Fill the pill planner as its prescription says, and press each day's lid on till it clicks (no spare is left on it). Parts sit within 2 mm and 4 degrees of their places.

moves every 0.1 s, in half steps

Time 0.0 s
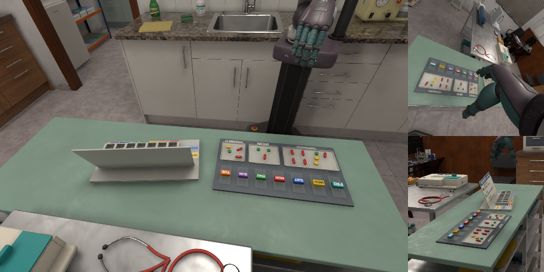C545 R579566396500600500450500413096t515488623i521606624m504606625r487607622l472604602e612486503

R500498503
B502498500
B507492500
B515483500
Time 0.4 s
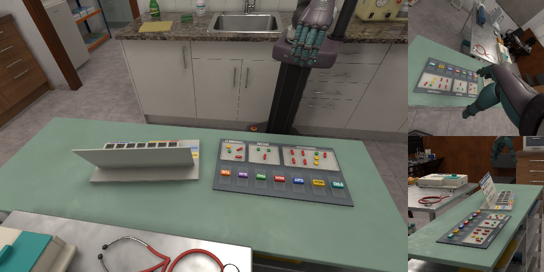C545 R577565396500600500450500413096t515488623i521606624m504606625r487607622l472604602e611486503

R493500502 B523473500
B530465500
B535459500
B540454500
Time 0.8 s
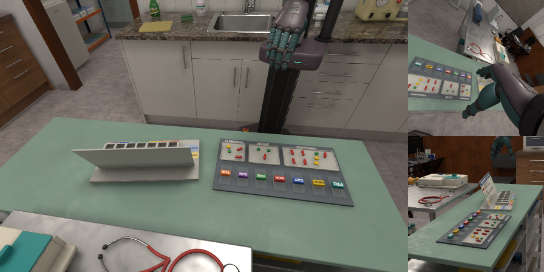C545 R557566392500600500450500413096t515488623i521606624m504606625r487607622l472604602e594486499

B543450500
B545448500
B546447500
B545448500
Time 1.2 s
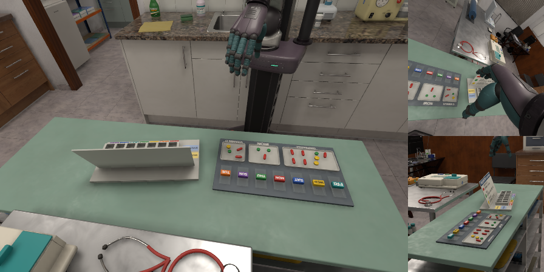C545 R529566387500600500450500413096t515488623i521606624m504606625r487607622l472604602e566486494

B543450500
B539454500
B535460500
B529467500
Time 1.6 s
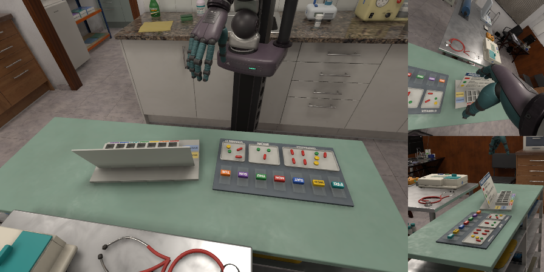C545 R505566382500600500450500413096t515488623i521606624m504606625r487607622l472604602e542486489

B523474500
B515482500
B508491500
hold
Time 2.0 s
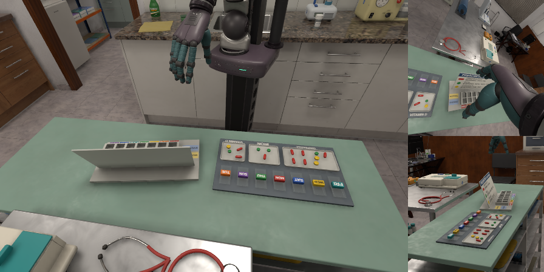C545 R496566381500600500450500413096t515488623i521606624m504606625r487607622l472604602e531486488

hold
hold
hold
hold
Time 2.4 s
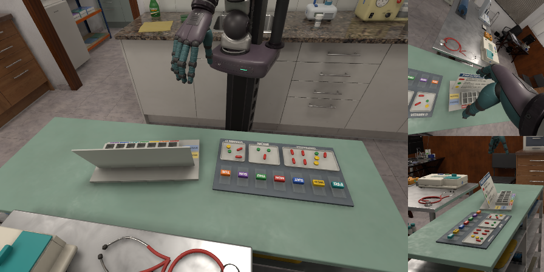C545 R497566381500600500450500413096t515488623i521606624m504606625r487607622l472604602e531486487

hold
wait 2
Rm500497500
Ri498500500m500480498r500487501l500497502
Ri496500500m501453483r500460494l502476507
